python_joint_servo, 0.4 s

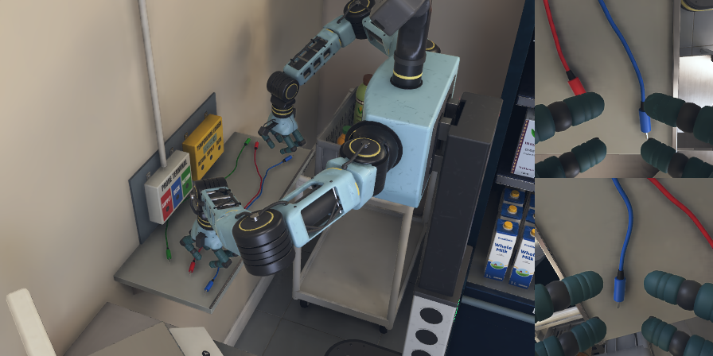R joints 95 49 -117 114 80 -69 84, 420 -193 51, 3 -4 -100, 95 -30 4, 24, tips 19 -20 109, 19 20 109, -19 20 109, -19 -20 109. L joints 91 75 -114 121 75 -65 43, 404 291 55, 11 -4 -99, -99 11 -11, 23, tips 19 20 109, 19 -20 109, -19 -20 109, -19 20 109. Torso joints 852. Camera -161 1224 1152, 32 -72 -62, -92 -40 -1
right.servo_j([1.653, 0.855, -2.046, 1.988, 1.395, -1.196, 1.470])
right.gripper.move(0.024)
right.move_thumb(0.019, -0.020, 0.109)
right.move_index(0.019, 0.020, 0.109)
right.move_middle(-0.019, 0.020, 0.109)
right.move_ring(-0.019, -0.020, 0.109)
left.servo_j([1.595, 1.309, -1.988, 2.117, 1.302, -1.130, 0.748])
left.gripper.move(0.023)
left.move_thumb(0.019, 0.020, 0.109)
left.move_index(0.019, -0.020, 0.109)
left.move_middle(-0.019, -0.020, 0.109)
left.move_ring(-0.019, 0.020, 0.109)
torso.move(0.852)

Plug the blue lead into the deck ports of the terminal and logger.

right.servo_j([1.625, 0.874, -2.037, 1.964, 1.428, -1.165, 1.481])
left.servo_j([1.637, 1.277, -2.063, 2.070, 1.371, -1.186, 0.855])
left.gripper.move(0.024)
left.move_thumb(0.019, 0.020, 0.110)
torso.move(0.850)
